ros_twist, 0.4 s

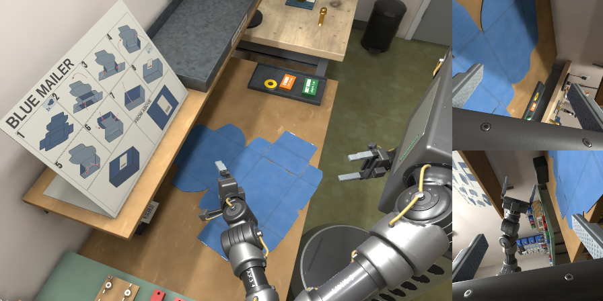R 230 -33 133, 76 65 0, 0 0 -100, 110. L 559 231 158, 64 -60 -48, 31 -37 87, 110. Base. Camera 269 705 1073, 29 -52 -80, -87 -50 0

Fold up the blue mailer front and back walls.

right_twist: {linear: {x: 0.000, y: 0.001, z: -0.059}, angular: {x: 0.00, y: 0.00, z: 0.00}}
right_gripper: {position: 0.087}
left_twist: {linear: {x: 0.109, y: -0.004, z: -0.027}, angular: {x: -0.01, y: 0.04, z: 0.05}}
left_gripper: {position: 0.110}
cmd_vel: {linear: {x: 0.000, y: 0.000}, angular: {z: 0.000}}
